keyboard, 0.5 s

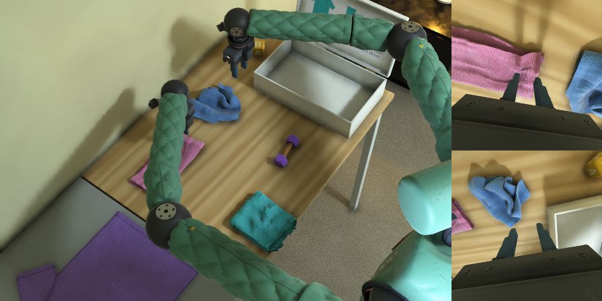R -15 1508 1399, 0 100 0, 60 0 80, 41. L -210 1619 1217, 0 100 0, 54 0 84, 30. Base. Camera 1670, -3 81 58, 100 4 0

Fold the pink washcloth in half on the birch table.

L> a17 r6 s25
